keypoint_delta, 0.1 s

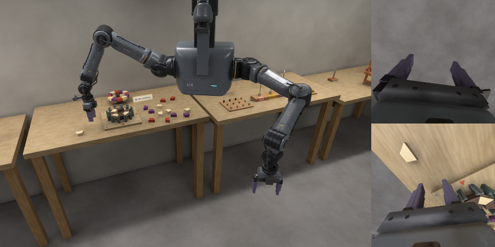R -619 828 1470, 0 100 0, -2 0 100, 45. L 358 902 883, 0 100 0, 99 0 -14, 94. Base. Camera 1782, -1 51 86, 100 2 0

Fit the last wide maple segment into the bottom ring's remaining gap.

R462506470509500502493500500 L500500500
